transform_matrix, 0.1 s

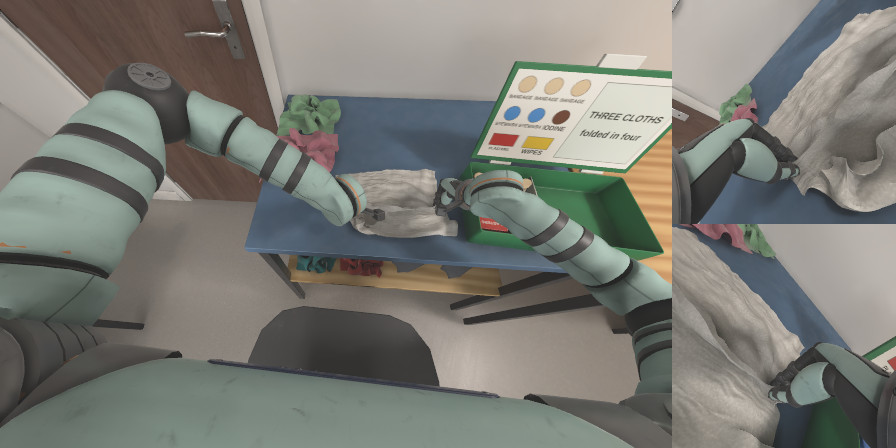R 481 -225 834, -1 0 -100, 100 9 -1, 0, tips 13 33 105, 18 43 106, 3 40 105. L 448 23 834, -1 0 -100, -100 -10 1, 0, tips 13 -33 105, 18 -42 106, 7 -42 106. Base. Head 6 54. Camera 131 7 1341, 46 6 -88, 10 -99 -1
right matrix: -0.087 0.996 -0.007 0.481 0.996 0.087 0.001 -0.225 0.002 -0.007 -1.000 0.834; gripper: 0.000; thumb: 0.013 0.033 0.105; index: 0.018 0.043 0.106; middle: 0.003 0.040 0.105
left matrix: 0.099 -0.995 -0.010 0.448 -0.995 -0.099 0.002 0.023 -0.003 0.009 -1.000 0.834; gripper: 0.000; thumb: 0.013 -0.033 0.105; index: 0.018 -0.042 0.106; middle: 0.007 -0.042 0.106
base: 0.000 0.000 0.000
head: 0.101 0.949

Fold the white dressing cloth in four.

right matrix: -0.088 0.996 -0.007 0.481 0.996 0.088 0.000 -0.225 0.001 -0.007 -1.000 0.849; thumb: 0.017 0.063 0.090; index: 0.016 0.023 0.096; middle: 0.004 0.032 0.100
left matrix: 0.082 -0.997 -0.002 0.450 -0.997 -0.082 -0.005 0.023 0.004 0.002 -1.000 0.849; thumb: 0.016 -0.063 0.090; index: 0.015 -0.023 0.095; middle: 0.004 -0.032 0.100
